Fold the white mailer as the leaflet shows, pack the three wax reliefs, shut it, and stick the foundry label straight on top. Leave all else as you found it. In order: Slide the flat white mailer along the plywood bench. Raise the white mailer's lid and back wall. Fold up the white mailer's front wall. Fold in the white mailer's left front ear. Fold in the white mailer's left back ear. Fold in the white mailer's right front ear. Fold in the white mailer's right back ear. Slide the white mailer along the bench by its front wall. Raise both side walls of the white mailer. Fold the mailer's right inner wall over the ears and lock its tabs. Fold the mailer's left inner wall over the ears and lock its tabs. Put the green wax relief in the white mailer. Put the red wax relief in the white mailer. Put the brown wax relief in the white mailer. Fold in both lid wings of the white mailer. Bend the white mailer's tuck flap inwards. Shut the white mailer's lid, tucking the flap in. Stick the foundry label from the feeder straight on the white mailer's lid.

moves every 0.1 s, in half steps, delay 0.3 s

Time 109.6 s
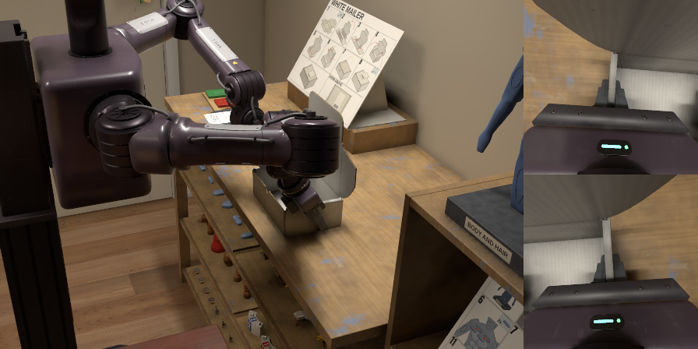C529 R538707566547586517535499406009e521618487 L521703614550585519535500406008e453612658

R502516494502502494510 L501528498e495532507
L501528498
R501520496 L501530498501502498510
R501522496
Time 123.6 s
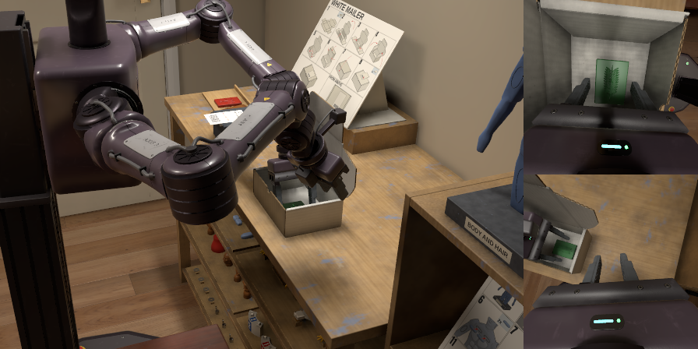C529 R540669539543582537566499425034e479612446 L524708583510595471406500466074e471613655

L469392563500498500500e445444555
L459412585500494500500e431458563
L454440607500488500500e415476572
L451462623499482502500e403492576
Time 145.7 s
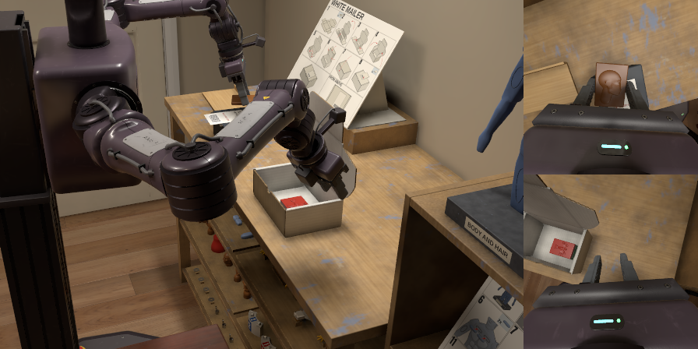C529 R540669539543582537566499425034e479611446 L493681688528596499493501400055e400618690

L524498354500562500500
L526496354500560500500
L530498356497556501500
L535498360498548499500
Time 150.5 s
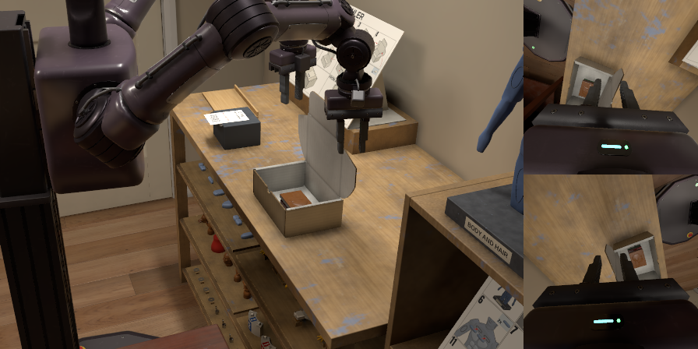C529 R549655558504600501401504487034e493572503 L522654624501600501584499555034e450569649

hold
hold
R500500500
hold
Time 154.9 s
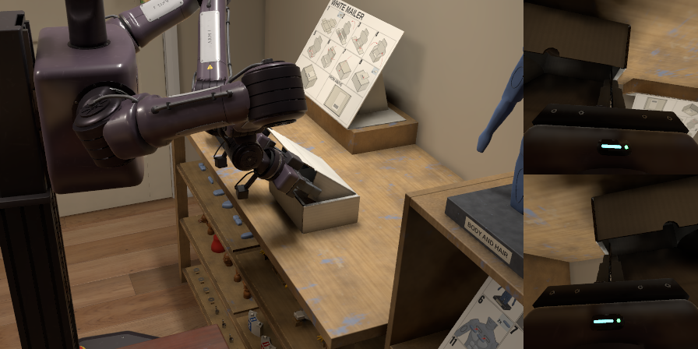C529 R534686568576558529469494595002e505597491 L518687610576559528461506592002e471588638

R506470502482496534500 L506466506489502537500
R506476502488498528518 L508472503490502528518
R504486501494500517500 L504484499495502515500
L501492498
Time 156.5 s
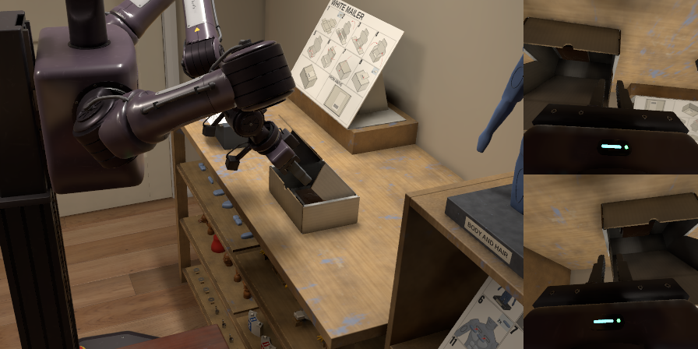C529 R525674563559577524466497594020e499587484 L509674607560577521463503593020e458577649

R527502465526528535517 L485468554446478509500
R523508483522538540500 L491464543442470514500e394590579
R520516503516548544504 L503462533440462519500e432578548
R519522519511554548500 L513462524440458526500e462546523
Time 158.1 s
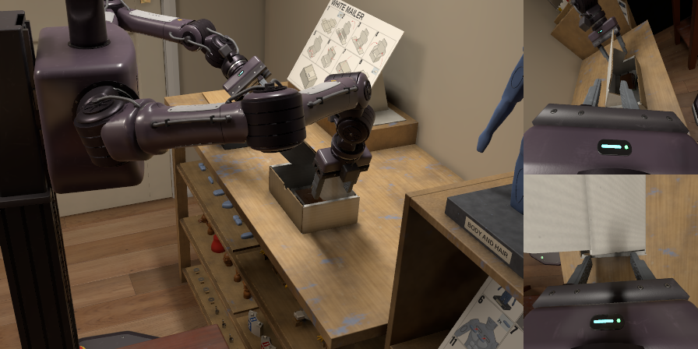C529 R541685566486593534593501535070e505604483 L509654611560539430427563473034e397619690

hold
R503516499500504500500 L515506488500502500500
R505530498500506500500 L531514477500504500500
R505532498500504500500 L538518469500506500500
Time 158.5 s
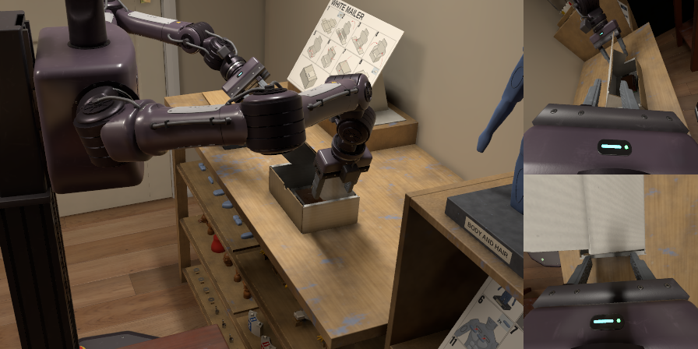C529 R541685566487593535594500535070e505605483 L509653611561538430428564473034e396620690

R503524497500502500500 L535516468500504500496
R497518497 L527516465
R496514499 L523514466501500498466
L514508479
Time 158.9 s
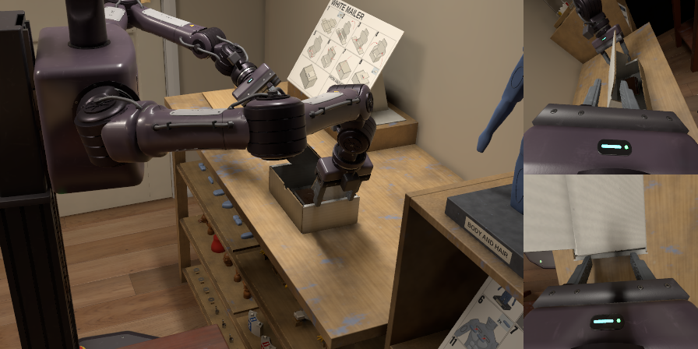C529 R543691566488593536595500532070e506607483 L516657606558538428427564475034e406616690

L505504493
hold
L497502501504500495500
L492508499514500465500
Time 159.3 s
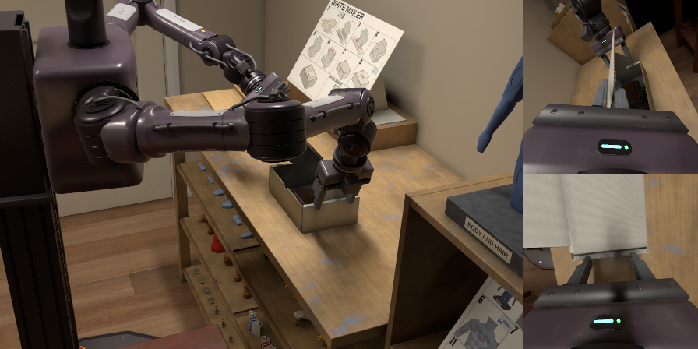C529 R543692566487592536595501532070e506608483 L520659601558538428428564475004e416613690

L487516495524500432500e476546507
Re501504503 L487522495529500419500e486552504
L492520497529500417500e511540498
L498522499529500413500
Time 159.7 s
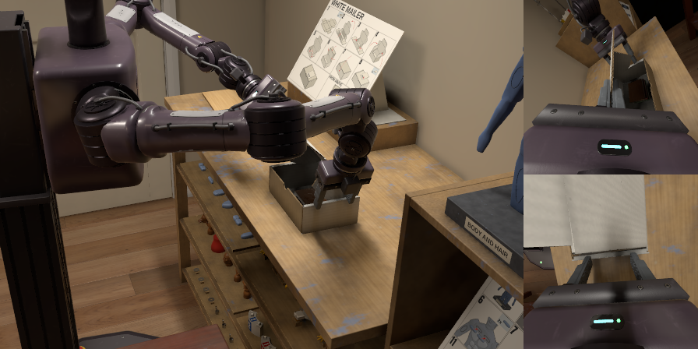C529 R543692566487592536595501532070e506608483 L519660601565531430441578479002e415615690

L500526500531500407500
L503524499530500409500
L508522501528500414500e571566474
L508516501520500437500e551556476
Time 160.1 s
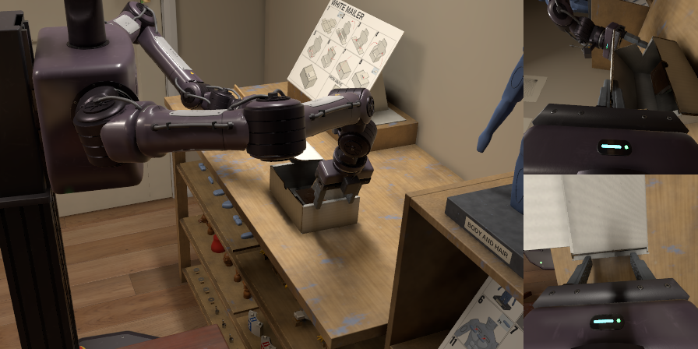C529 R543691566487592536595501532069e506608484 L517665600575500434500600500002e416625690

L504508499509498469500
L501496498496498511500
L497484497481498555500
L495476496472498579500
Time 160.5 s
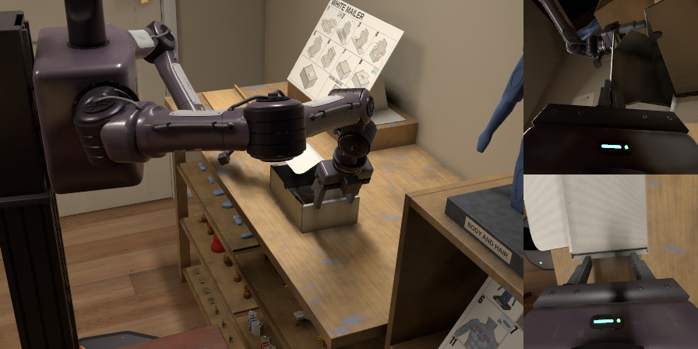C529 R543692566487592536595501532069e506608483 L518670601567474431551584517002e429637686

L497474497471500583528
L497480497479500558500
L497492497491500525500
hold
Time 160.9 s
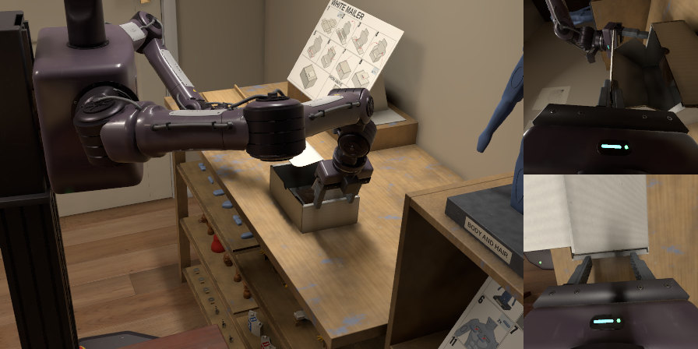C529 R543692566487592536595500532069e506608483 L517666601575494434511599504002e420631689

hold
hold
L498498499500500500509
L484494516500498506500
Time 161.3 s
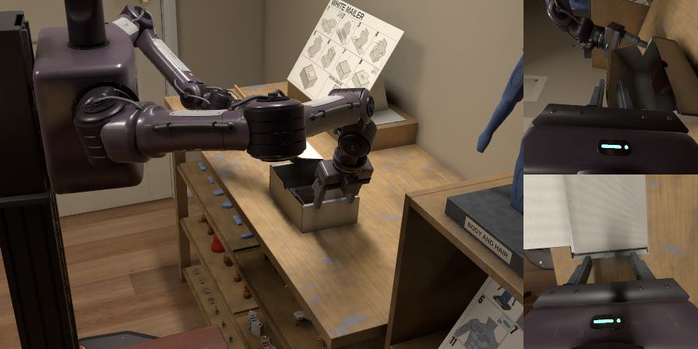C529 R543692566487592536595500532069e506608483 L517665600575504434492600497029e414627690

L460486541498496516508
L456480548496492530500
L473476539496488543508
L498474525497482556500
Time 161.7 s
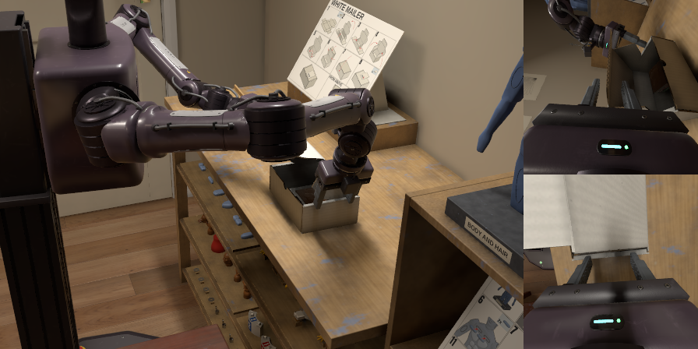C529 R543692566487592536595501532069e506608483 L515664603575507435488599496046e411626690

L514472515498478567508
L519472511496476571500
L519472511498474571507e594448503
L521474501501474568500e619428493
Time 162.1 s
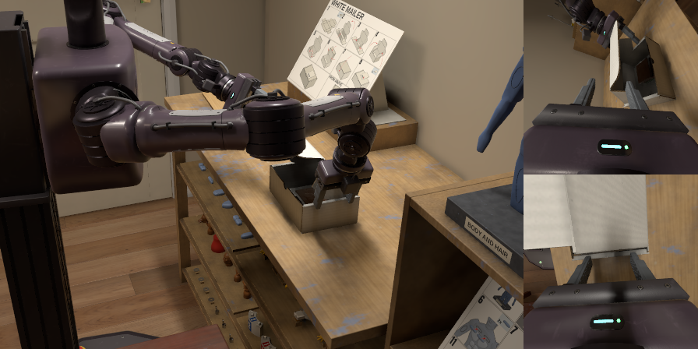C529 R543692566487592536595500532069e506608484 L511659611575532442455589490062e394623689

L524478485505476565504e635418478
L530492462510480561500e652414454
L536502439516486557503e662412425
L541510419518488551500e659422397
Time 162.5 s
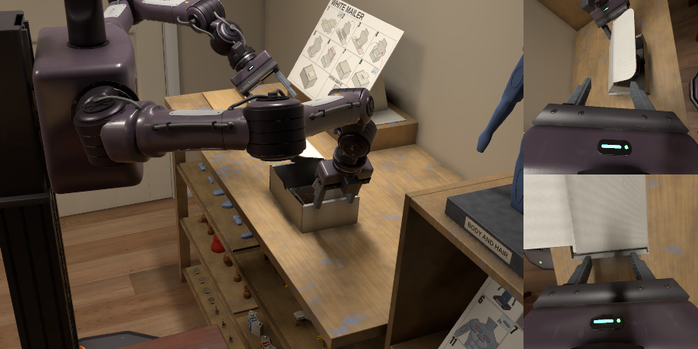C529 R543692566487592536595500532069e506608483 L515653612560566455420555476074e412613690

L544514412520490545500e647434371
L541514413521494541503e628448354
L539512418521494537500e606464344
L534510427518494532500e578472343
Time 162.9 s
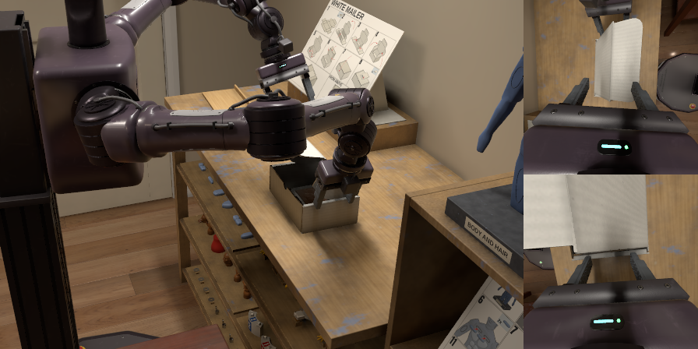C529 R543692566487592536595501532069e506608483 L524653599531590469407522470077e445595675

L520506454510496519500e541482396
L505500485
hold
hold
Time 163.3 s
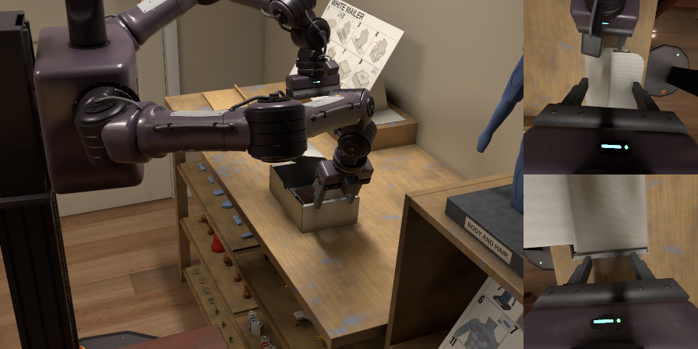C529 R543692566487592537595501532069e506608483 L533656582506598483405501468080e468585643

L498500499500502500500
hold
L501506498500500500500
L504518499e503500491
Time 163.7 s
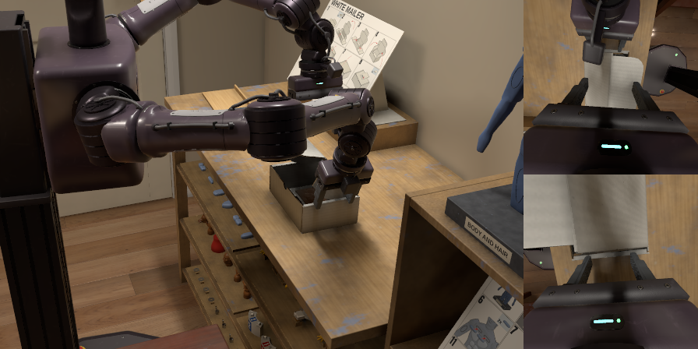C529 R543692566487592536595501532069e506608483 L533656582506598483405500468080e469584639

L501528498e503500492
L491534495e504508501
L483538494e507518509
L479540493
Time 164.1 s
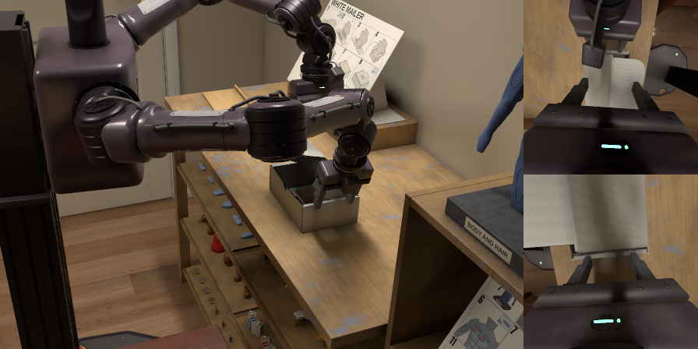C529 R543692566487592537595501532069e506608483 L533659581506599484405500468080e469584638

L481546493
L489558496
L496558499501500496490
L503546503503500491500
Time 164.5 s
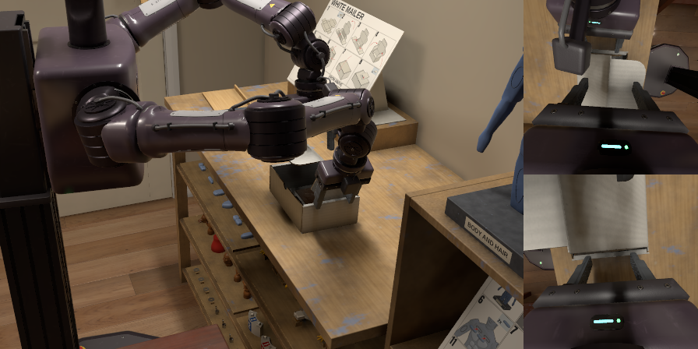C529 R543692566487592537595501532069e506608483 L530667579506598484405500468080e470587640

L507530505506500483480
L509520505509500474500
L507516505511500470490
L507512505508500471493e495492502
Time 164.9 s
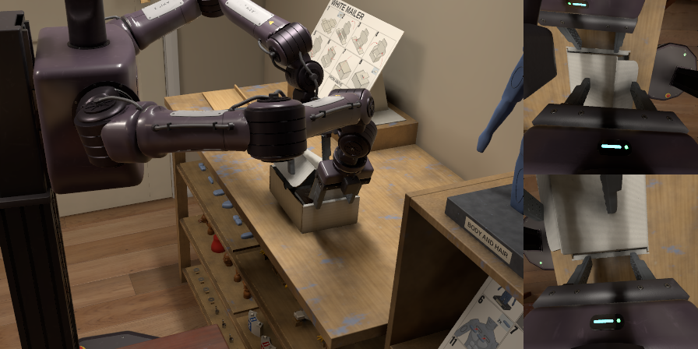C529 R543692566487592537595501532069e506608483 L530678579510598485405505468067e472593642

L501514503509500475505e498494499
L496520501509500475500e501500496
L492526499509500475507e505506493
L492522499507500479500
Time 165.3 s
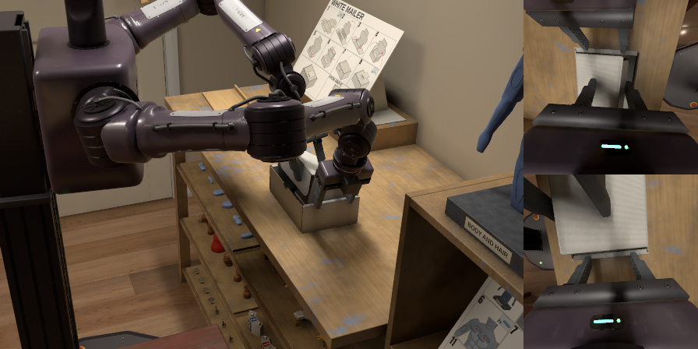C529 R543692566487592537595501532069e506608483 L531681580530595491408526469051e471592644

L486516497503500492528
L475512493497500509500
L473508493492500523521
L477506494491500531500
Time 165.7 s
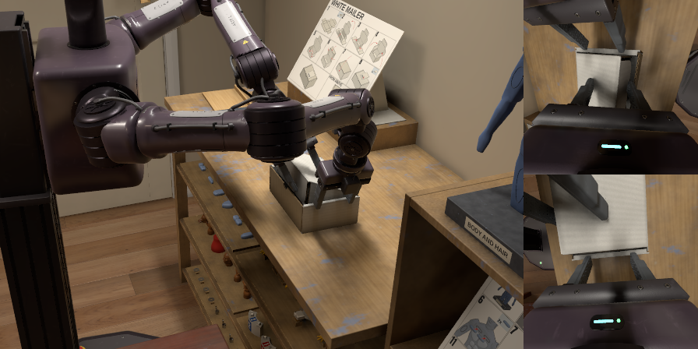C529 R543692566487592537595501532069e506608483 L529686579544590497414541471067e471592643

L480510495491500533500
L485516495491500526500
L489516496493500521500
L490516499493500519500
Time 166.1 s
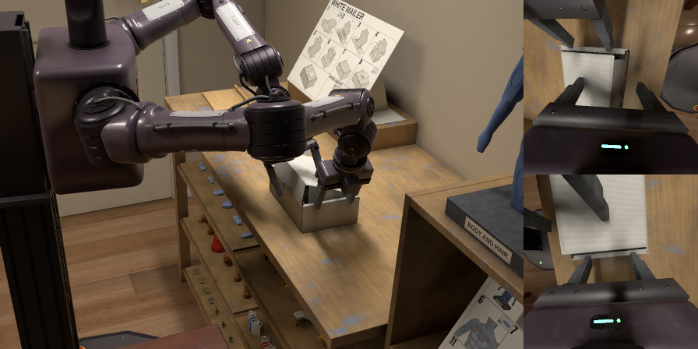C529 R543692566487592537595501532069e506608483 L525687578529595492408525469096e471594644

L494514500494500517500
L496512501495500513500
L498510499497500509500
L497510501
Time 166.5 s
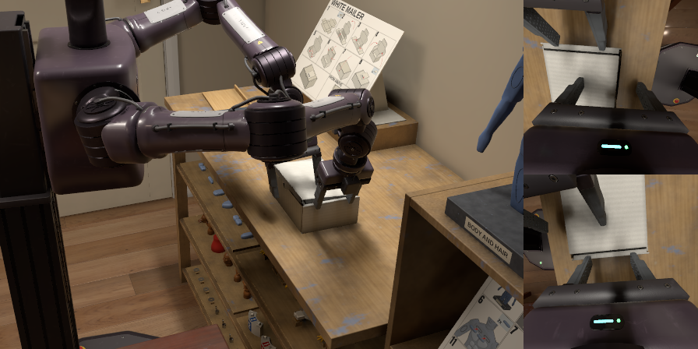C529 R543692566487592537595501532069e506608483 L523690577514598486406509468095e473598644

R497492503496504499500 L495488509500502500500e495488502
R498454516493512502500 L488450523501502496500e478466520
R502426541492524504485 L477426547503504491487e460456547
R502426560487538508500 L463432574503506486500e443464571
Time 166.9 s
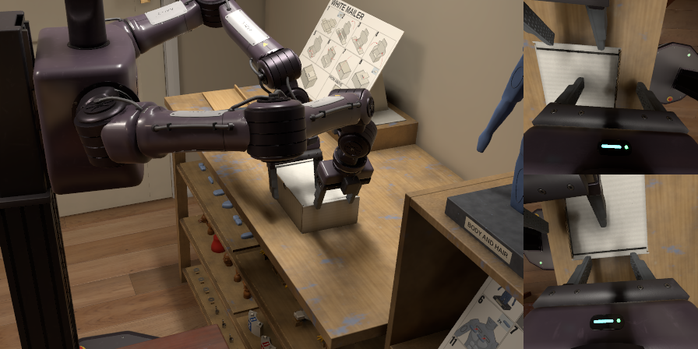C529 R543692566487592536595501532069e506608483 L523691577510598485405504468095e473599644

R505444572483548511472 L456452595502508482475e426476589
R508458579483556511500 L453470609505510479500e411490596
R511466572484560509486e501480594 L451476614506512477470e396502597
R509472554485560505500e494472578 L449476614506510477500e380516595
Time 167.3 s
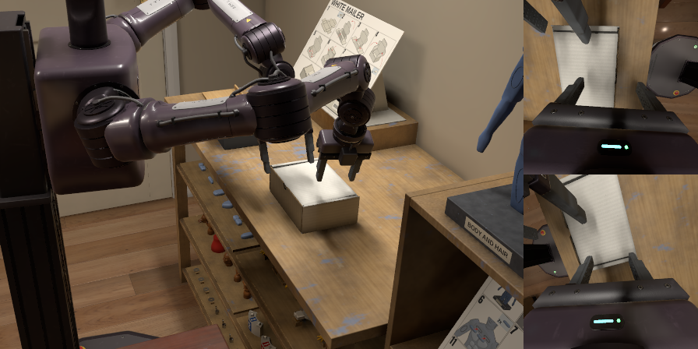C529 R544678575490594531599508509057e507603491 L517678589518597486405513471095e465591654

R506476532487562500500e490476554 L448474613506510477487e368534587
R504482514489562494500e490478535 L446476610506510477500e354556578
R503488503491558490500e489476526 L449482603502510477493e347574561
R500492500491552490500e488476528 L452490587498508480500
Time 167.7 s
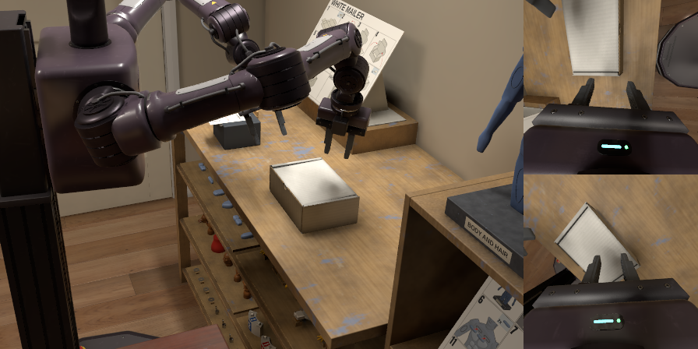C529 R546671590497597523593512464036e507597510 L507673615534593488407531480051e441591676

R501492496492546493500e487480530 L454496575497508480497
R501494496495530496500 L455502567492508480500
L456508559490508480500e369622469
R499500496 L453510556488508479500e372592447
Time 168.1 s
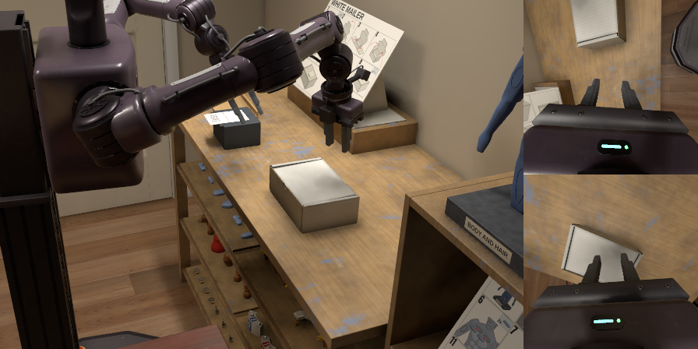C529 R547669591511598514570502428036e504592515 L496669636548586485413547487036e407607689

R499500496500500500500 L445512566486508478500e369568426
L435514581484510473496e373554409
L428514589481512470500e397544407
L423516592480512467500e431528425
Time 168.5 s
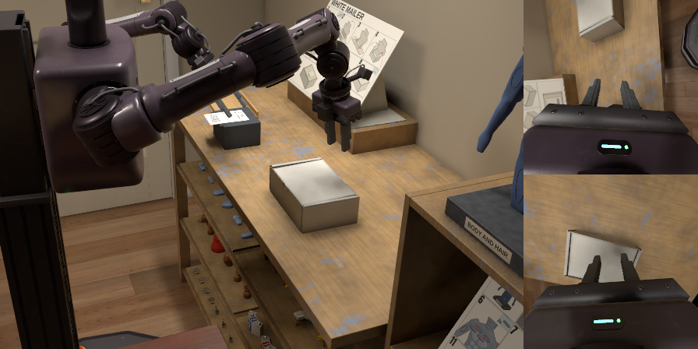C529 R547668591513599511563500422036e503590518 L485671650560576475420559488036e377633683

L424516590480514467500e461508454
L425516588480514467500e483492483
L446510564485510476500e497486503
L476504527493504489497e504492508
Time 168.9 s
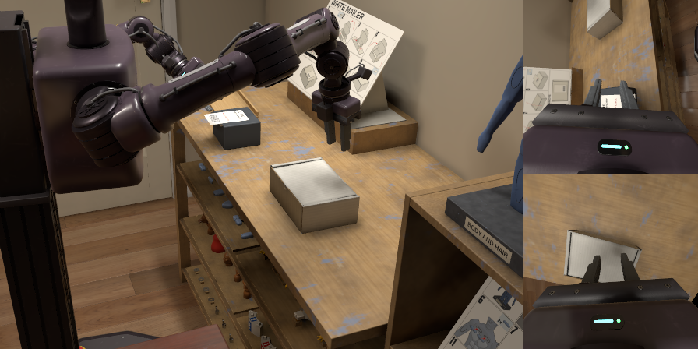C529 R547668591513599511563500422036e503590518 L469675669573555459435574484032e354643663

L496498501
hold
L499498496
hold
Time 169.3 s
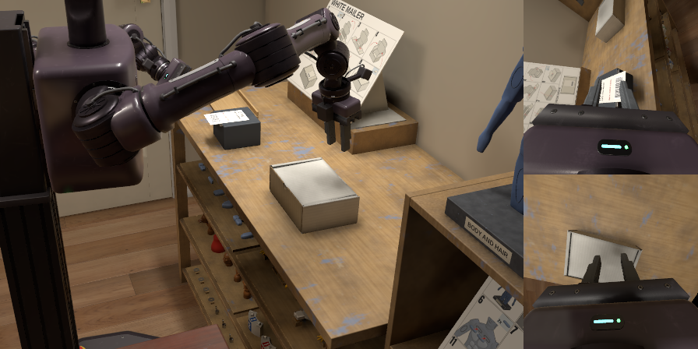C529 R547668591513599511563500422036e503590518 L460677681577540450445581481032e351642661

hold
hold
hold
hold
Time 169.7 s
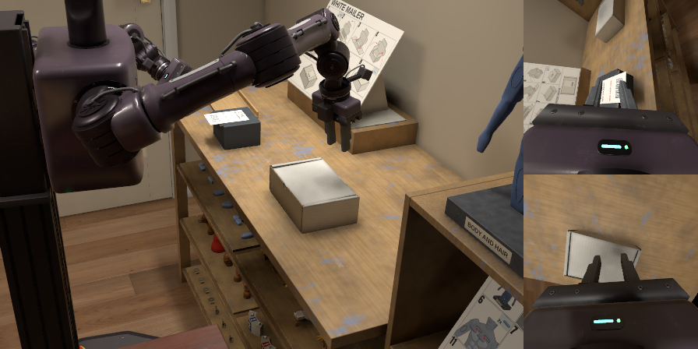C529 R547668591513599511563500422036e503590518 L460677681577541450445581481029e351642661

hold
R498500495
L499498496
R498498495
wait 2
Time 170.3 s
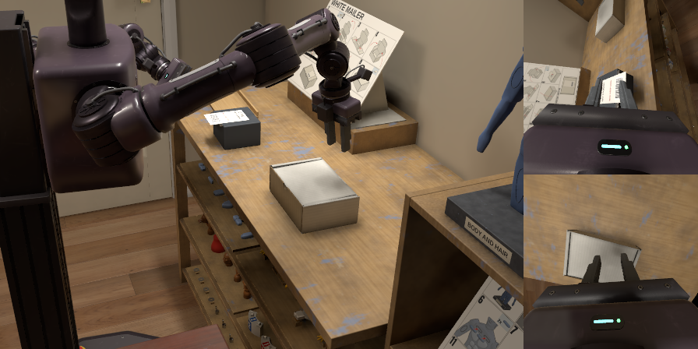C529 R547668591513599511563500422036e503590518 L460677681577541450445581481029e351642661

L498502499503498497500
L497526509516482484500
L497550516528468469500
L504550512530468462500e465534420
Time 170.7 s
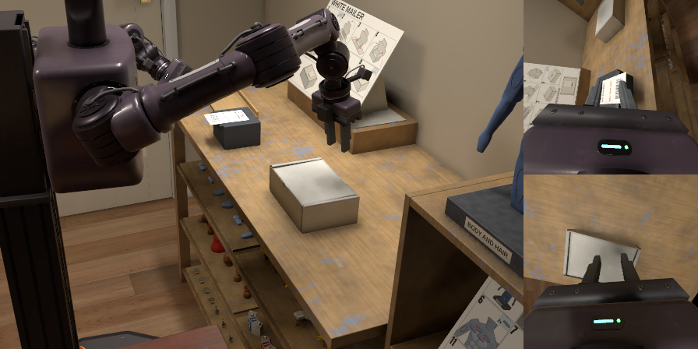C529 R547668591513599511563500422036e503590517 L460677680577541451445581481029e351642661

L517542506527476461496e479504459
L529532497519486464500e495502490
L534520493513494470470e510514508
L521508495506498483500e510514508
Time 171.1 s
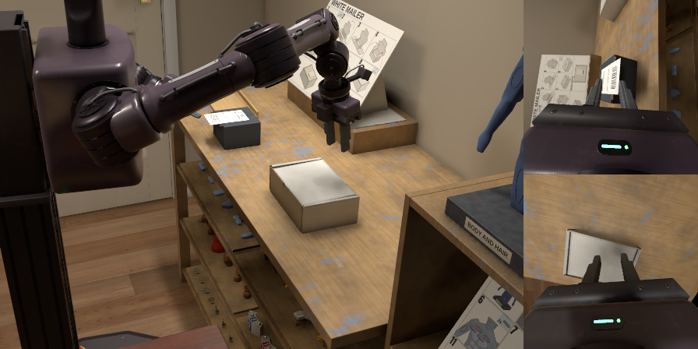C529 R547668590513599511563500422036e503590517 L461686683592529474467594489029e345648647

L506500496e505506504
Le502502501
hold
L497506497
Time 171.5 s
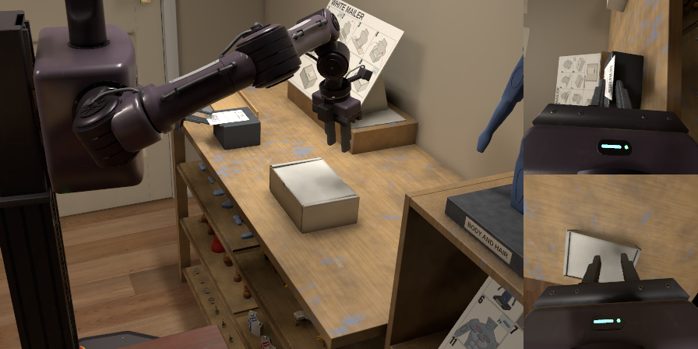C529 R547669591513599511563500422036e503590518 L467690683597514479485599495011e345650647

L497502497500500500500
L497482490501500498500e495486502
L500460481501500496500e487470500
L511446462e485462501
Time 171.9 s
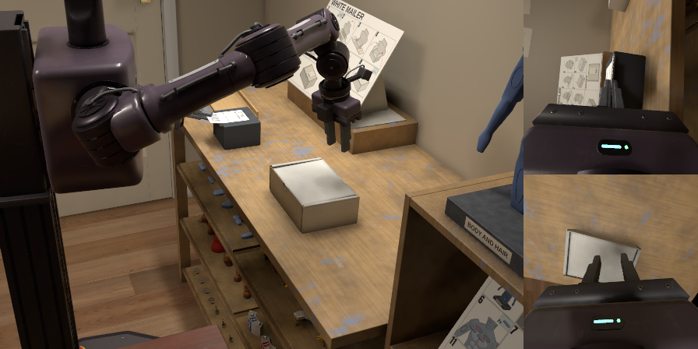C529 R547668591513599511563500422036e503590517 L467690683597513479486599496000e345650646

L527446448e490462509
L546458429e501458528
L557470416e508454543
L563482406499498502500e528454565
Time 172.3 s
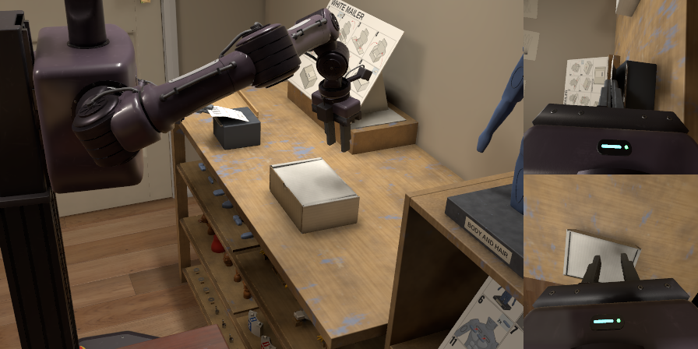C529 R547668591513599511563500422036e503590517 L469681677597511479488599496000e343645646

L563490406e547466578
L551496421e547490565
L538496439e539508546
L533496448499500502500e545502548
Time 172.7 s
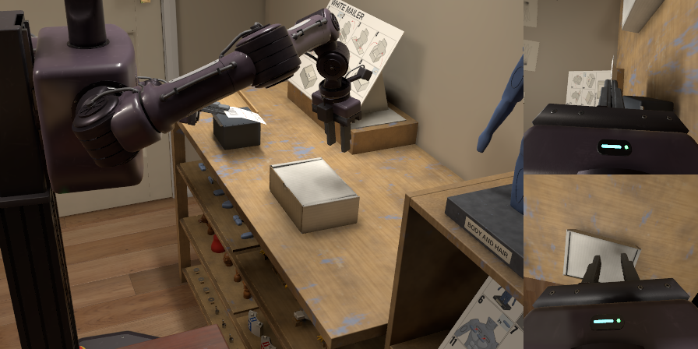C529 R547668591513599511563500422036e503590518 L482676659597512480487599496000e345635655

L536496447e580470579
L541496438e627448604
L546500429e657460597
L549498422500498500500
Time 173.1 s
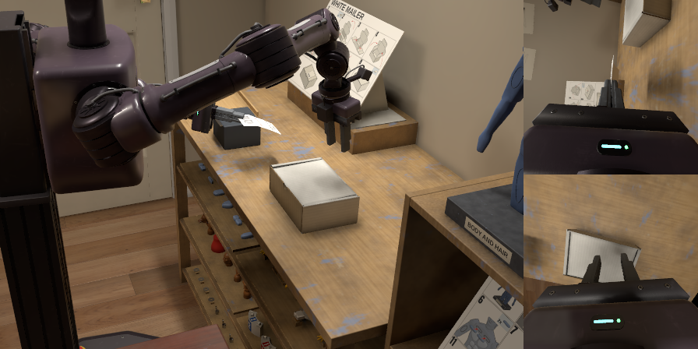C529 R547668591513599511563500422036e503590517 L492675646597513480486599495000e354633667

L546498417502498501500e676498547
L546498410e668522523
L548502400e654550501
L550502393e637576478
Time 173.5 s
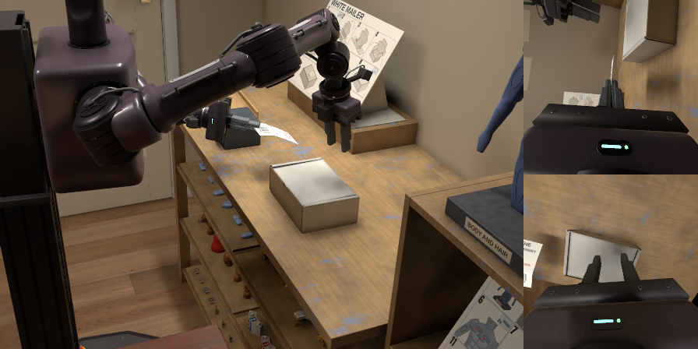C529 R547668591513599511563500422036e503590517 L502675631597514480485599495000e385625687

L551502391
L549504390
L550504388500500500500
L547504398e602550428
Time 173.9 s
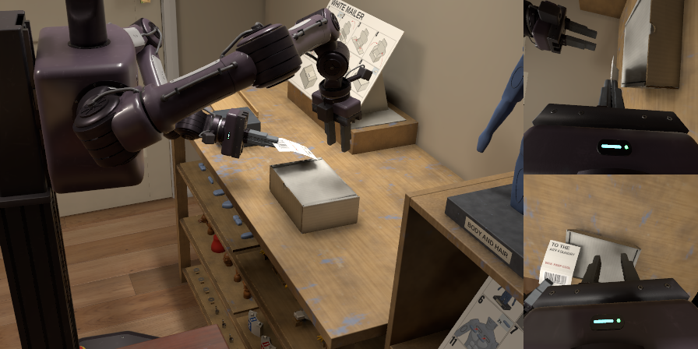C529 R547668591513599511563500422036e503590517 L514676609597514481485599495000e419635688

L527500435
L506496477
hold
hold
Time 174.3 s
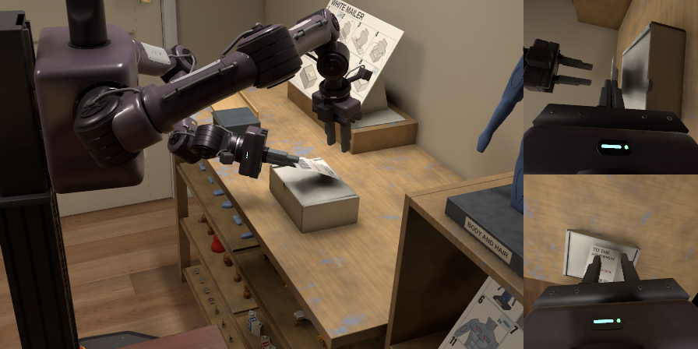C529 R547668590513599511563500422036e503590517 L525678587597514481485599495000e444650674

hold
hold
R495520496496508505500e498506523 L503508499
R491538497492518510500e497510539 L506518500
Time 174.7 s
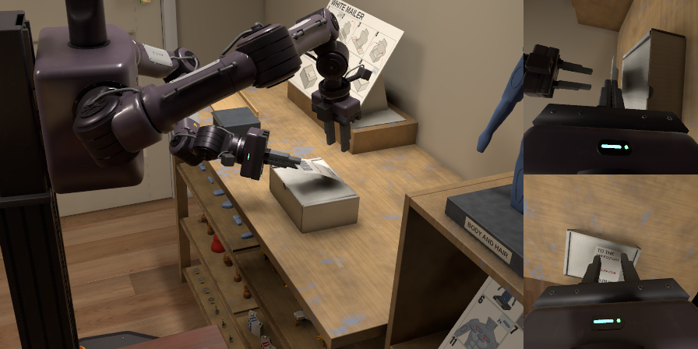C529 R547668591513599511563500422036e503590517 L525677587597514481485599495000e447651672

R492546499491520514500e499520544 L504522501
R492546499491520514500 L500520500
R491546497494518511500 L495520496501500498500
R491546497495514509500 L491518495
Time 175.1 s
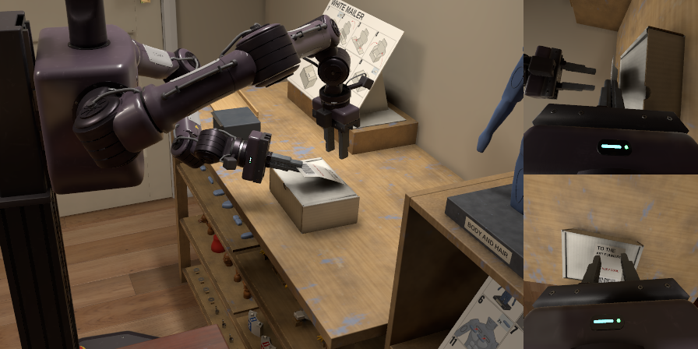C529 R546674590509599506556500417036e503591521 L526680587597514481485599495000e447651672

R493546495496510505500 L491516495501500498500
R493544495 L492514497
R495536496499502502500 L494510498501500498500
R497526497 L497502497501500498512
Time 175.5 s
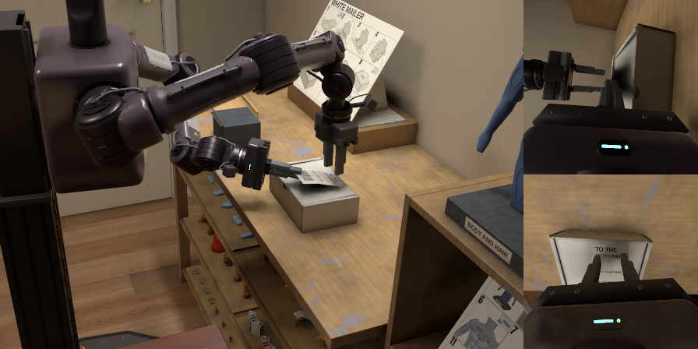C529 R545684590501600500545500411036e503597528 L525684587597513481486599495000e447653671

R498512499
hold
hold
L496500499
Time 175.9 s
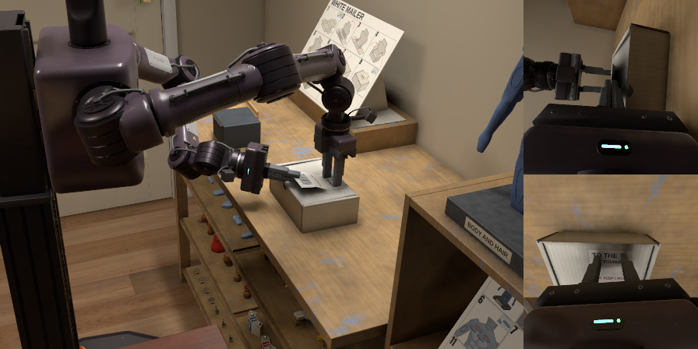C529 R544691590500600500544500410036e505602529 L525686587597512481487599496000e446655670

L480496502
L462494506
L454494509e461518516
R496506499 L456492516500500500508e450514523
